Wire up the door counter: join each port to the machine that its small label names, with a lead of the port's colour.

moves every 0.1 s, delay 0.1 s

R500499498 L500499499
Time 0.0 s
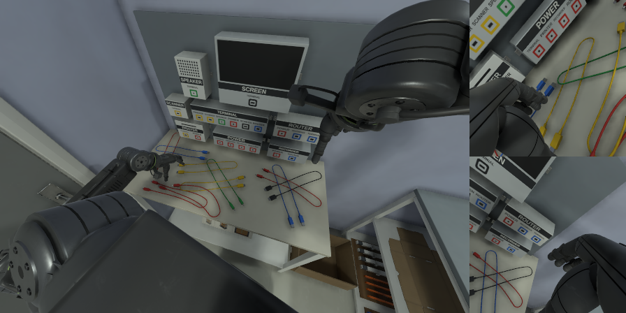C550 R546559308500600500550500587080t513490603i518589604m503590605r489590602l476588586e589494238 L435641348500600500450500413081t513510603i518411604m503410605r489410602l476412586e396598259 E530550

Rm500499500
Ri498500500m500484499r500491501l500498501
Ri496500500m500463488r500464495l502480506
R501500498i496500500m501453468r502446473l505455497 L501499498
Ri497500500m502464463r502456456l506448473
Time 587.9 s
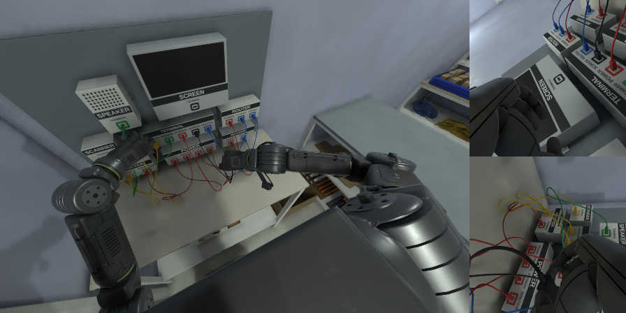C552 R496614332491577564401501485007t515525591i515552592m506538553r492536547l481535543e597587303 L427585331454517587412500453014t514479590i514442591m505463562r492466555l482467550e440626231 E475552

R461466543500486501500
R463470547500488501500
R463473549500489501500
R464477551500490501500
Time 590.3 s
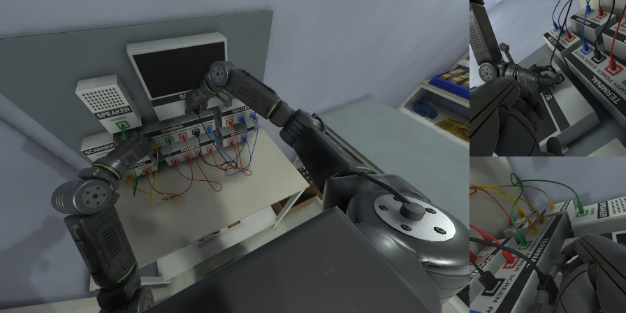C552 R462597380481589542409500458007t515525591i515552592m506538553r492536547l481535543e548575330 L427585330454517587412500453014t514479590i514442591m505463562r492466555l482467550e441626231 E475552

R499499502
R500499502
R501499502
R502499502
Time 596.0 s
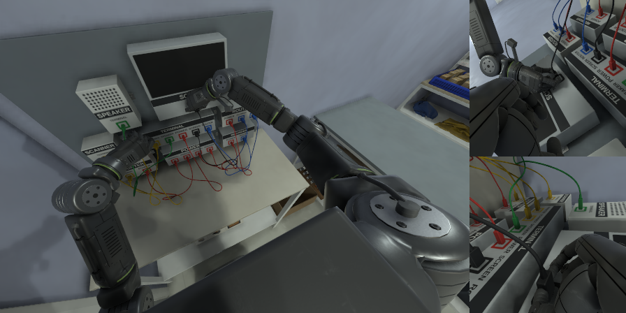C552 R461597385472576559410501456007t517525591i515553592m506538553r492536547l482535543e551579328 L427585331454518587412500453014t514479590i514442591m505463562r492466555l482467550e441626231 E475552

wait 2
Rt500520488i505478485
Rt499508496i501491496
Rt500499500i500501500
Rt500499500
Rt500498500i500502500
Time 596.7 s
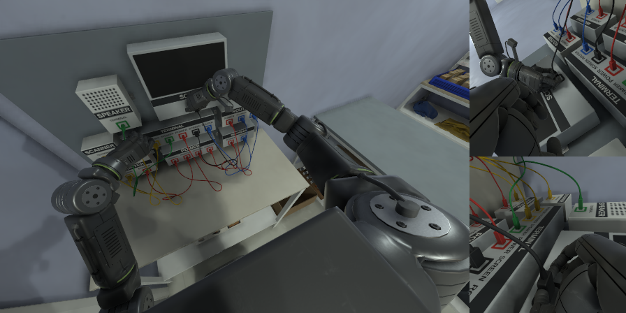C552 R461597385472576559410501456008t516525591i515553592m506538553r492536547l481535542e551579328 L427585330454517587412500453014t514479590i514442591m505463562r492466555l482467550e441626231 E475552

Rt500497500i500502500
Rt499494500i499506499m500500501r500499501l500500501
Rt499491500i499510499m500499505r500500503l500499503
Rt496488500i498514499m500500505r500499504l501497504
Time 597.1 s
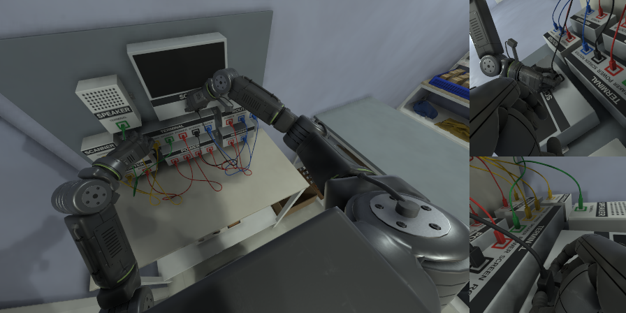C552 R461597385472576559410501456013t516521591i514556592m506538553r492536547l481535543e551579328 L427585330454517587412500453014t514479590i514442591m505463562r492466555l482467550e441626231 E475552

Rt498490501i499511501m500500505r500497504l500499503
Rm500500505r500498504l500500502
Rr500499504l500500501
Rt500499500l501500501
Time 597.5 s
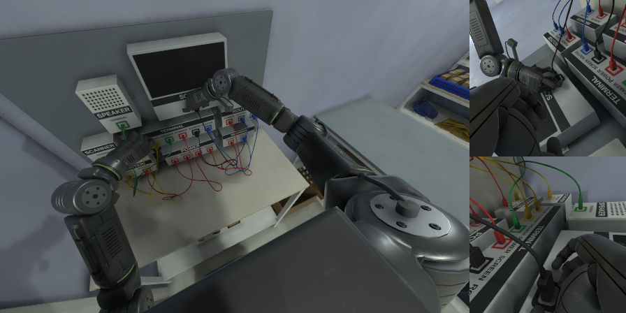C552 R461597385472576559410501456032t513509592i513570592m506537559r492534552l481533546e551579328 L427585330454517587412500453014t514479590i514442591m505463562r492466555l482467550e441626231 E475552

Rm500500501l500500501
R500498498r500500501l500500502
R502491493l500500502
R505483487
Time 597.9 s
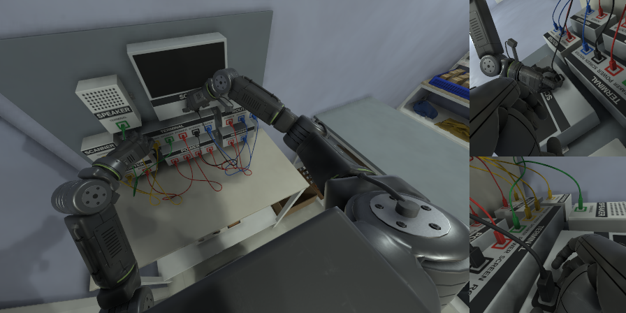C552 R461597385472576559410501456033t513508592i513571593m506537562r492534555l482533548e551579328 L427585330454517587412500453014t514479590i514442591m505463562r492466555l482467550e441626231 E475552

R511477476l501500502e520492501
R517476467500500501500e529495498
R528481460502500502500
R539488458504500502500
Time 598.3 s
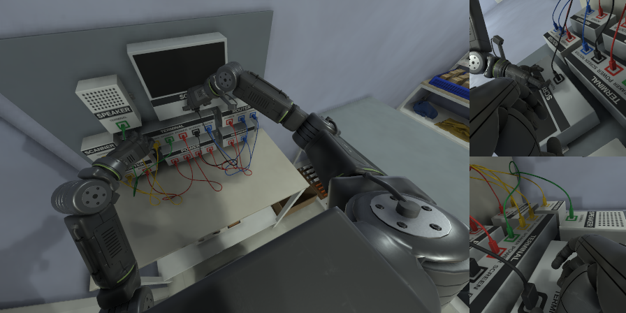C552 R465589377472575560410501457033t513508592i513571593m506537562r492534555l482533550e557577328 L428585330454517587412500453014t514479590i514442591m505463562r492466555l482467550e441626231 E475552

R549497460506501503500
R554504463507501504500
R556507466507501504500
R554508468507500504500
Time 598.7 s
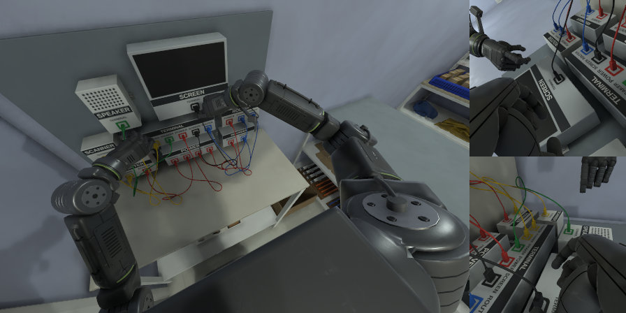C552 R482588364470569566409500458033t513508592i513571593m506537562r492534555l483533550e577579322 L427585330454517587412500453014t514479590i514442591m505463562r492466555l482467550e441626231 E475552

R546506472507500503500
R535505477505500502500
R521503485503500501500
hold
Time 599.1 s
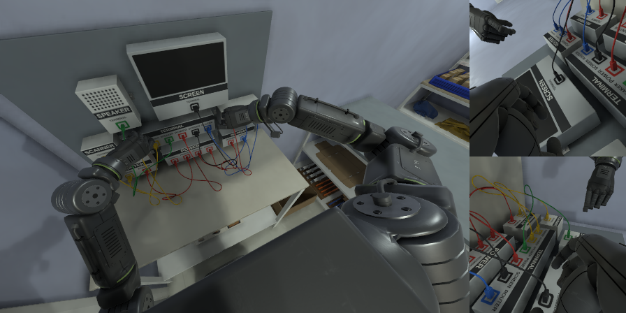C552 R497590355468562571409500458033t513508592i513571593m506537562r492534555l483533550e598573310 L427584330454517587412500453014t514479590i514442591m505463562r492466555l482467550e440626231 E475552

hold
hold
hold
hold
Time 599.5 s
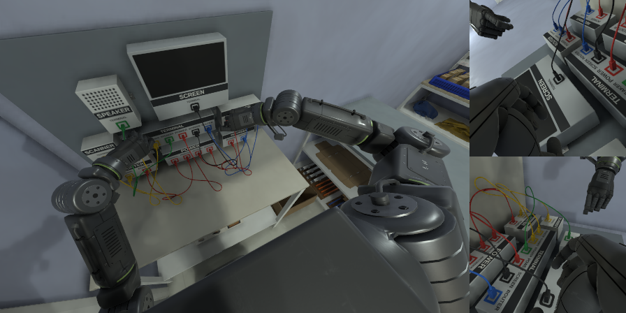C552 R498591355467562571409500458033t513508592i513571593m506537562r492534555l483533550e601571307 L427585331454517587412500453014t514479590i514442591m505463562r492466555l482467550e441625231 E475552

hold
hold
R500499497
hold
hold
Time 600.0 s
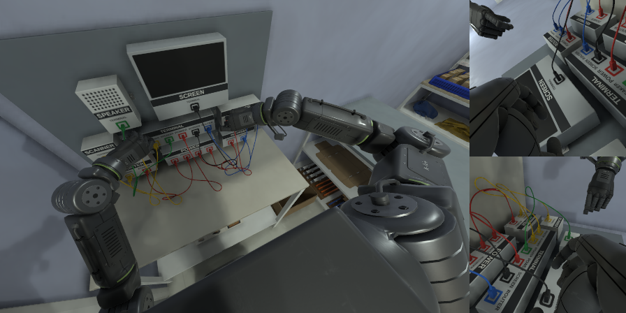C552 R498591355467562571409500458033t513508592i513571593m506537562r492534555l483533550e601571307 L427585330454517587412500453014t514479590i514442591m505463562r492466555l482467550e440626231 E475552

hold
R501486498
R503471498
R504457499
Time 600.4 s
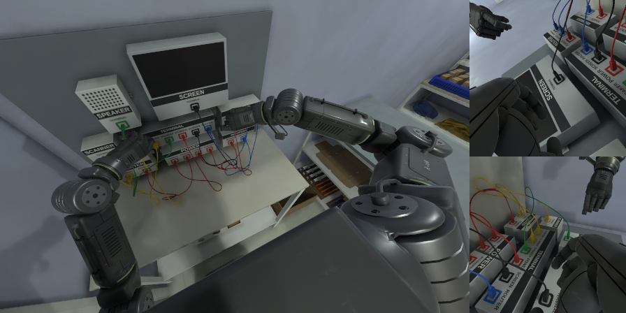C552 R499588354467562571409500458033t513508592i513571593m506537562r492534555l483533550e601570307 L427585330454517587412500453014t514479590i514442591m505463562r492466555l482467550e440626231 E475552

R505452498
R505456498
R504465498
R502478498
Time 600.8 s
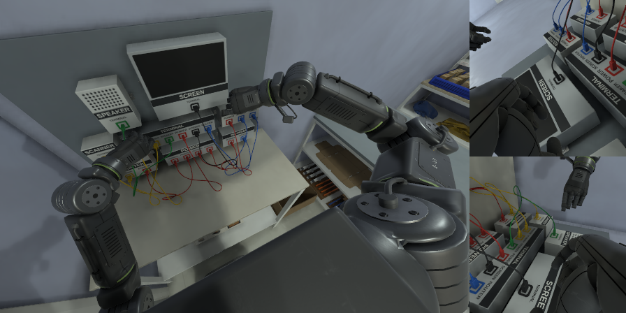C552 R501573354467562571409500458033t513508592i513571593m506537562r492534555l483533550e601566309 L427585330454517587412500453014t514479590i514442591m505463562r492466555l482467550e441626231 E475552

hold
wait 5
R499500499
hold
hold
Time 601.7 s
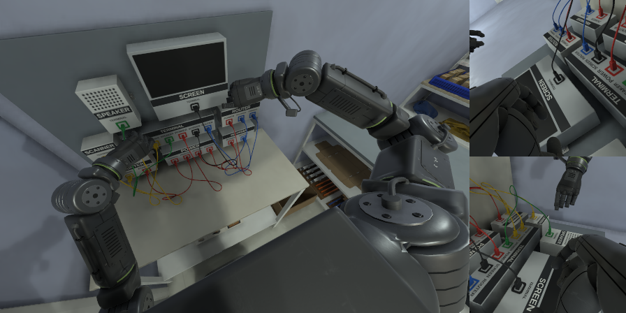C552 R501569354467562571409500458033t513508592i513571593m506537562r492534555l483533550e601565310 L427585330454517587412500453014t514479590i514442591m505463562r492466555l482467550e440626231 E475552

R499499499
hold
hold
hold
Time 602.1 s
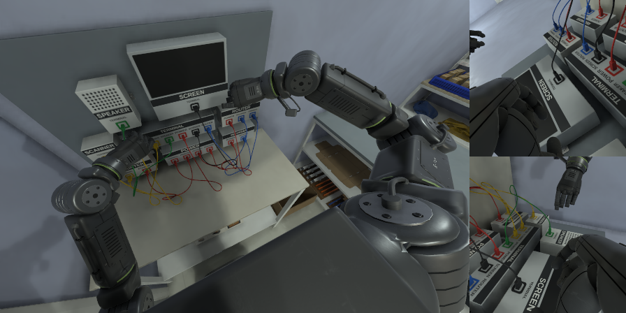C552 R501569354467562571409500458033t513508592i513571593m506537562r492534555l483533550e600565310 L427585330454517587412500453014t514479590i514442591m505463562r492466555l482467550e440626231 E475552

hold
hold
hold
hold
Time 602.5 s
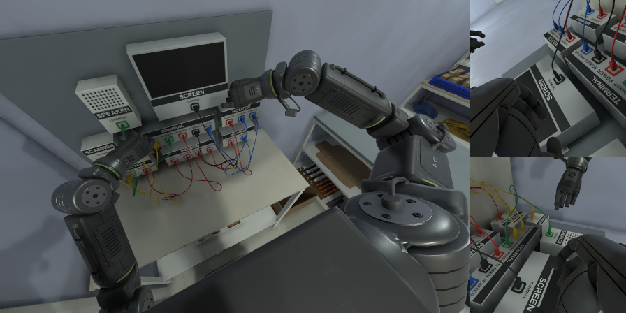C552 R501569354467562571409500458033t513508592i513571593m506537562r492534555l483533550e600565310 L427585330454517587412500453014t514479590i514442591m505463562r492466555l482467550e440626231 E475552

done
